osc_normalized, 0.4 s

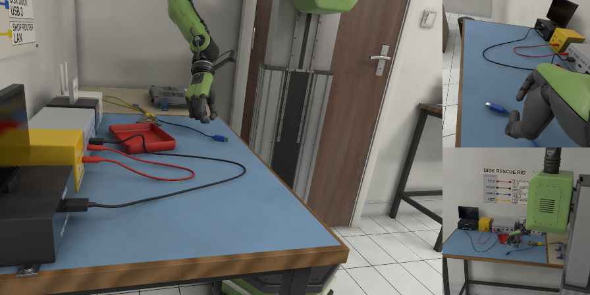R 284 -351 43, 10 28 -95, 89 -46 -4, 11, tips 18 27 106, 18 62 107, 6 43 73, -10 41 65. Base. Camera 1121 -432 268, -94 13 -33, 11 99 10

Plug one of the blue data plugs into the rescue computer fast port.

[-0.029, -0.041, 0.060, -0.020, 0.079, -0.012, 0.86, 0.000, 0.017, 0.003, 0.005, -0.012, -0.004, 0.000, 0.000, 0.000, 0.000, -0.003, -0.006, 0.000, 0.000, 0.000]
